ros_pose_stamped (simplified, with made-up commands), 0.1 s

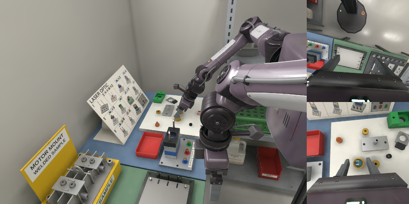R 438 -470 52, 50 -9 -86, -17 -99 0, 52. L 323 131 303, 0 0 -100, 0 100 0, 110. Base. Camera 387 491 782, 15 -82 -56, -99 -12 -9
right_pose: {position: {x: 0.4383, y: -0.4697, z: 0.0516}, orientation: {x: 0.962, y: -0.082, z: 0.260, w: 0.022}}
right_gripper: {position: 0.0520}
left_pose: {position: {x: 0.3226, y: 0.1307, z: 0.3032}, orientation: {x: 0.000, y: -1.000, z: -0.001, w: 0.001}}
left_gripper: {position: 0.1100}
base: {forward: 0.0000, left: 0.0000, turn_left: 0.000}

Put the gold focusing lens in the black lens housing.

right_pose: {position: {x: 0.4379, y: -0.4708, z: 0.0364}, orientation: {x: 0.962, y: -0.083, z: 0.260, w: 0.023}}
left_pose: {position: {x: 0.3229, y: 0.1305, z: 0.3031}, orientation: {x: 0.000, y: -1.000, z: -0.001, w: 0.001}}
base: {forward: -0.0001, left: -0.0001, turn_left: 0.000}
